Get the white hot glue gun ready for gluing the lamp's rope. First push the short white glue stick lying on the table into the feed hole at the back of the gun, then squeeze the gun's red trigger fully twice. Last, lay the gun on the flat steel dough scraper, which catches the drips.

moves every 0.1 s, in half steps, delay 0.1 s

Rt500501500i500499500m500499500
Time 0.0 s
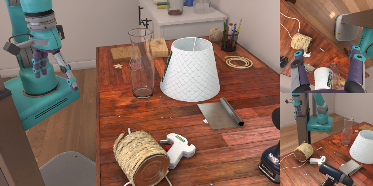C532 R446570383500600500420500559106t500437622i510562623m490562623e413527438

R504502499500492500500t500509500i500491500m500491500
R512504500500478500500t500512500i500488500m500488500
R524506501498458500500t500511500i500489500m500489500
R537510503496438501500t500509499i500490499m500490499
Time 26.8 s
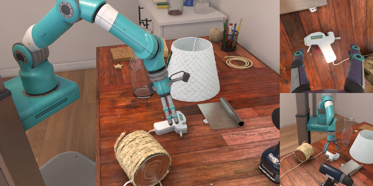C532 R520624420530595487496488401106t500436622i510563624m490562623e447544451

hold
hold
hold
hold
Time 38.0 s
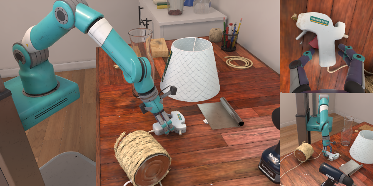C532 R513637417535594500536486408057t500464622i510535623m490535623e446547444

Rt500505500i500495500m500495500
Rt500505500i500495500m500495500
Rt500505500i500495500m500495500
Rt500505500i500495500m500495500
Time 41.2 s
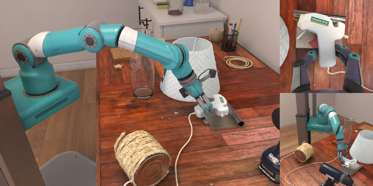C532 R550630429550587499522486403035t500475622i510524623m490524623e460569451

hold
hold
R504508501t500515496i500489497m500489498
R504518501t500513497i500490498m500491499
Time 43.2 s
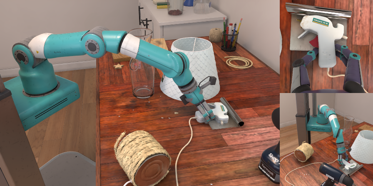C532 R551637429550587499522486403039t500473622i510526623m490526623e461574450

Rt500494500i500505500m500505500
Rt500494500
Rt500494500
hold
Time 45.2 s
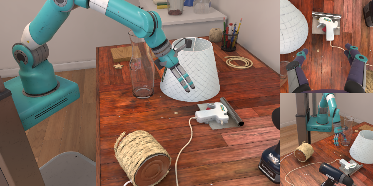C532 R530604434551586499522486403090t500447622i510551624m490551623e442537456

hold
R500500500
hold
hold
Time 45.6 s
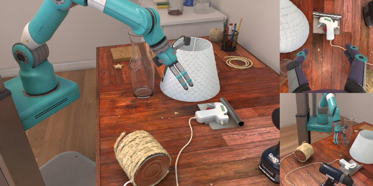C532 R529603434550587499522486403090t500447622i510551624m490551623e441535456

hold
hold
hold
hold
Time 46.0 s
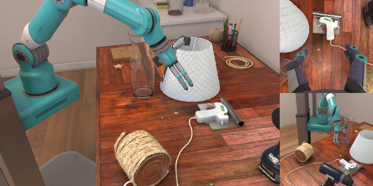C532 R529603434550587499522486403090t500447622i510551624m490551623e441535456

hold
hold
hold
hold
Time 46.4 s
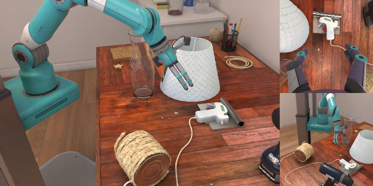C532 R529603434550587499522486403090t500447622i510551624m490551623e441535456

hold
hold
hold
hold
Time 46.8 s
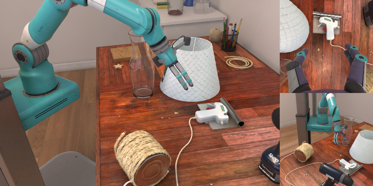C532 R529603434550587499522486403090t500447622i510551624m490551623e441535456

done
